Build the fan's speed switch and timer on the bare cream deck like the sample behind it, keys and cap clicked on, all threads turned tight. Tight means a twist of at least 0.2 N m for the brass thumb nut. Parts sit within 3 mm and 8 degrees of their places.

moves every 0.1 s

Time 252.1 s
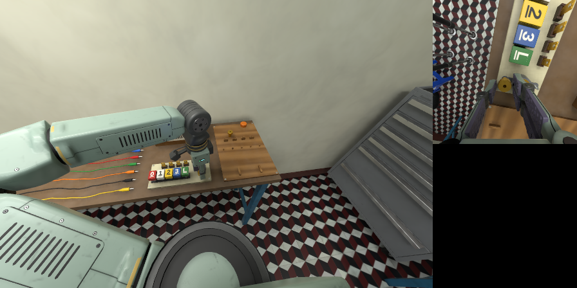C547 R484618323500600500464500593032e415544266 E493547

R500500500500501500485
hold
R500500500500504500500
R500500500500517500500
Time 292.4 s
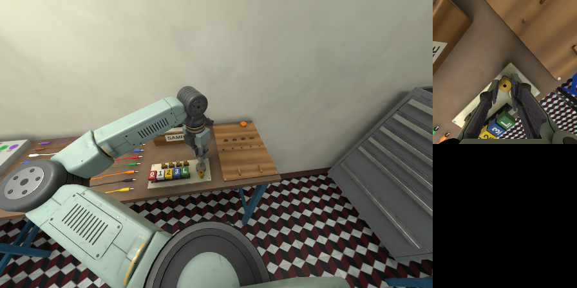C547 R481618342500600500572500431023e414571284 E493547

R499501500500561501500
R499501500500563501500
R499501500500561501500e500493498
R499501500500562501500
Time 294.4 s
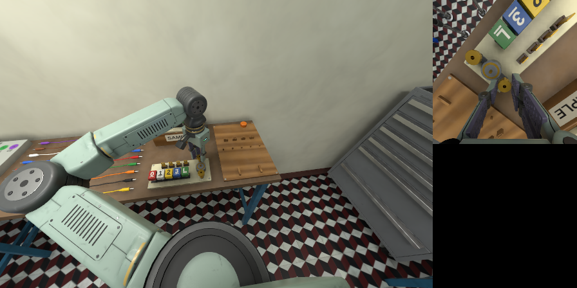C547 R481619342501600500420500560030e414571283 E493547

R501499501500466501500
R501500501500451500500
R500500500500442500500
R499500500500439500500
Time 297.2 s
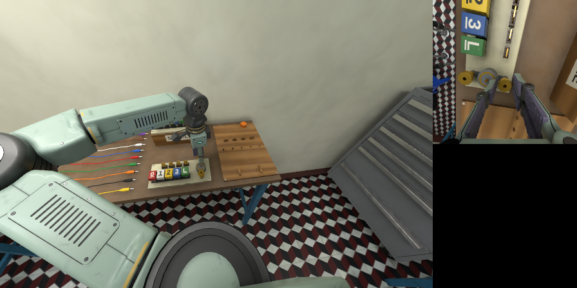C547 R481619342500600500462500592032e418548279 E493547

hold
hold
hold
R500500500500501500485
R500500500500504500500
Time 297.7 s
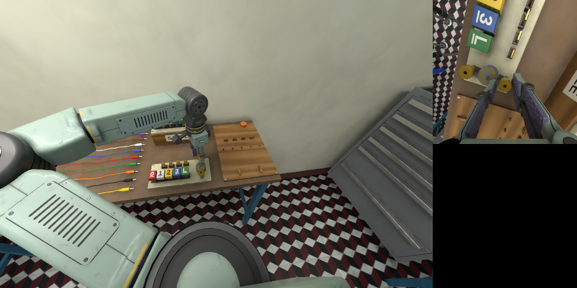C547 R481619342500600500454500589032e418548279 E493547

R500500500500517500500
R500500500500533500500
R499500501500548500500
R500500501500557500500
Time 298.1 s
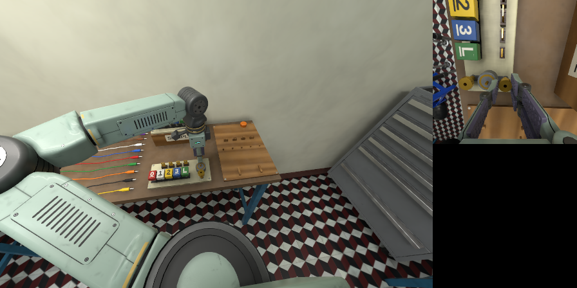C547 R481619342500600500492500600023e416551279 E493547

R500500501500562500500e495522505
R500500500500562500490
R500500500500561500500
R500500500500562500500
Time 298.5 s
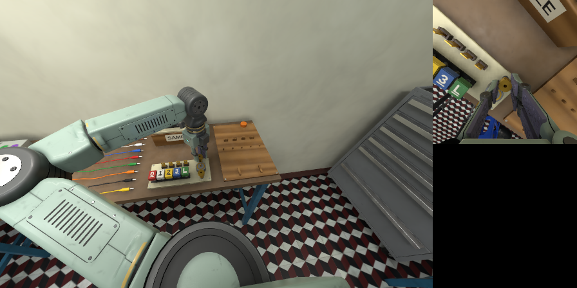C547 R481619342500600500572500569023e415559281 E493547

R500500500500561500500
R500500500499562500500e498519505
R500500500499561500500
R500500500500561500500
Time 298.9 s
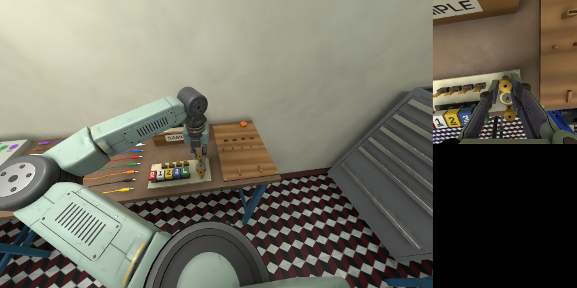C547 R481619342500600500599500489023e414567283 E493547

R500500499500562500500
R500500499500562500500
R500500499499562500500e500495499
R500500499499562501500
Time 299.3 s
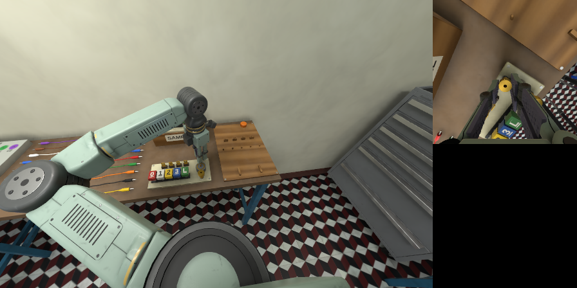C547 R481619342500600500556500417023e414570283 E493547

R499500499500563501500
R499500499500562500500e500502500
R499500499499561500500e500495499
R499500499500561501500
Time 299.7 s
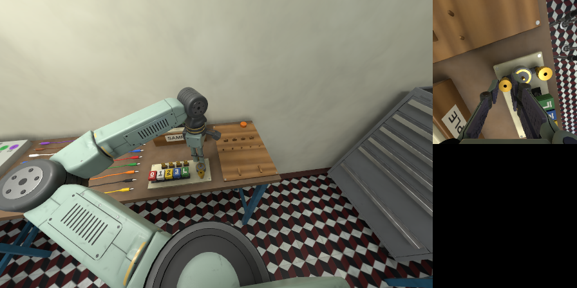C547 R482619343501600500472500404023e414570283 E493547

R499500499500562501500
R499500499499562501500e500495499
R499500500499561501500e499493498
R498500500499562501500
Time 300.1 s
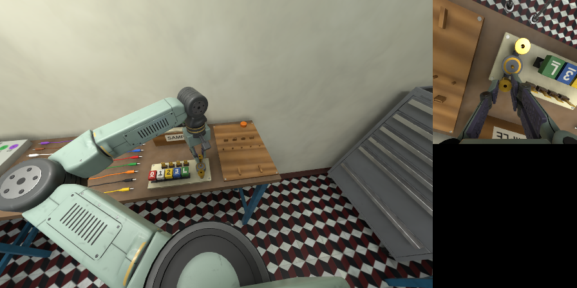C547 R482619342501600500408501461023e414570283 E493547

R498500500500561501500
R498500500500561501500
R499500500500554501500
R499500500500544501500
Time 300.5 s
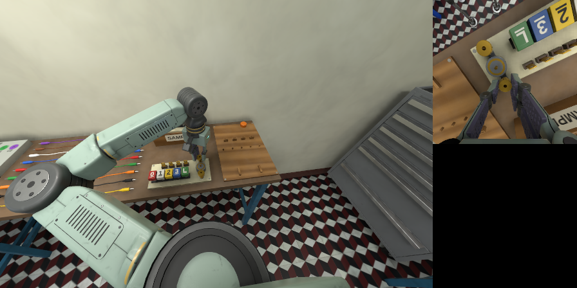C547 R482619342501600500409501541023e414574284 E493547

R499500500500527501500
hold
hold
hold
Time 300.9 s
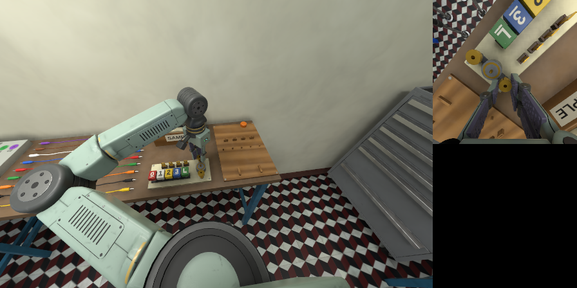C547 R482619342501600500421500562023e414576285 E493547

R499500501500499501510
R499500501500496501509
R499500501500482501500
R500500500500466500500
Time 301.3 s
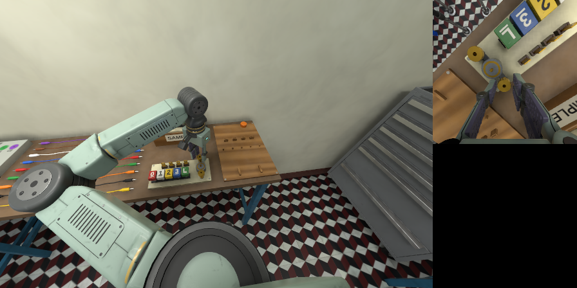C547 R481619342500600500412500548032e414575285 E493547

R500500500501452500500
R500500500501443500500
R500500501500439500500
R500500501500439499500
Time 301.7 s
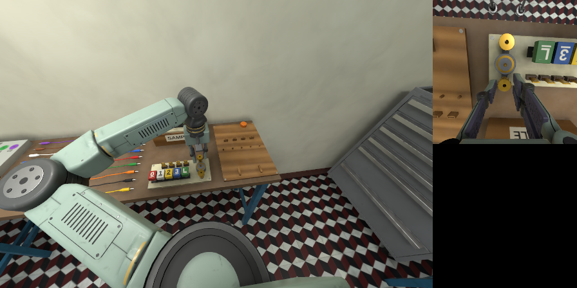C547 R481619343500600500404500471032e414570284 E493547

R500500501500438500500
R500500500500438500500
R500499500501438500500
R500500500501439500500
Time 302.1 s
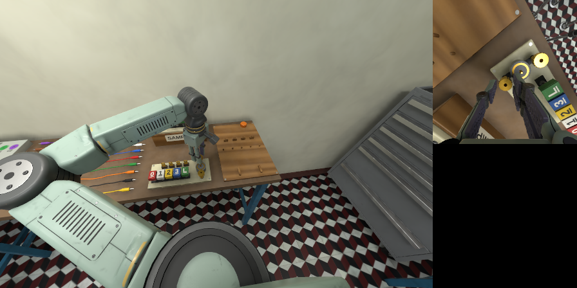C547 R481619343500600500462500408032e414564282 E493547

R500500499500439500500
R500500500500439500500
R500500500501439500500
R500500500501438500500
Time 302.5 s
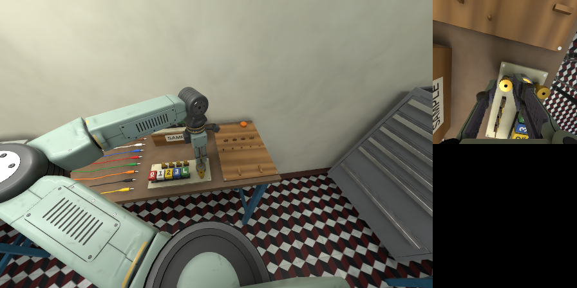C547 R481619343500600500546500411032e415557281 E493547

R500499500500439499500
R500500500500439499500
R500500500500438500500e501496499
R500500500501438500500
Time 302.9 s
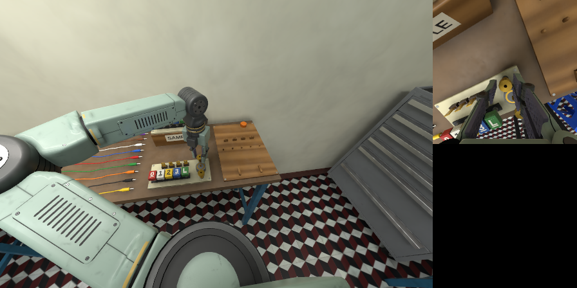C547 R481619343500600500598500478032e417551280 E493547

R500500500501439500500e499505501
R500500500500439500500e499503501
R500500500500439500500e501497500
R500500500500438500500e500499500
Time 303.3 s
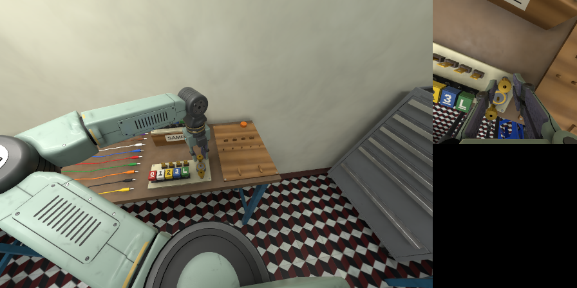C547 R481619343500600500579500561032e417551280 E493547

R500499499500438500500e501498500
R500500500500440500500e499504501
R500500500500439500500e500500500
R500500499500439500500
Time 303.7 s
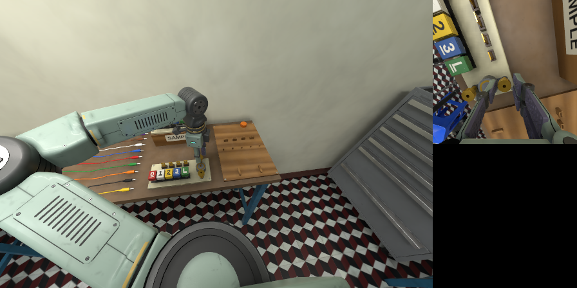C547 R481619343500600500505500600032e417551280 E493547

R500500499500445500500
R500500499500454500500
R500500500500474500500
R500500500500489500500
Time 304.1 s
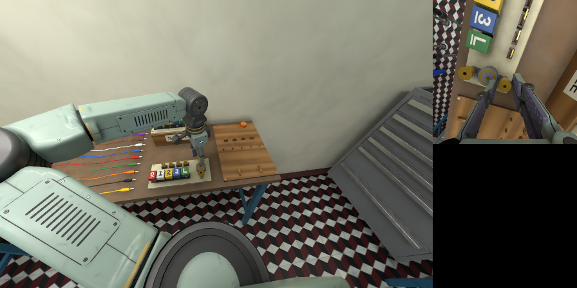C547 R481619342500600500454500589032e419545278 E493547

Re499503500
hold
hold
R500500500500501500485
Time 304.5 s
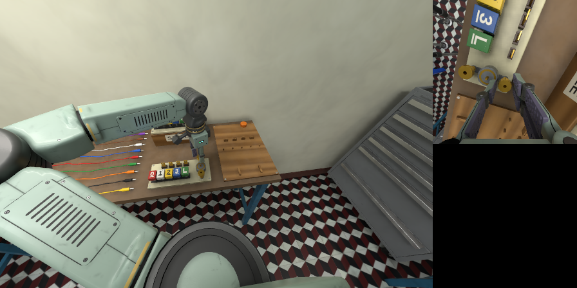C547 R481619342500600500453500588032e418545278 E493547

R500500500500504500500
R500500500500518500500
R500500500500533500500
R500500500500548500500
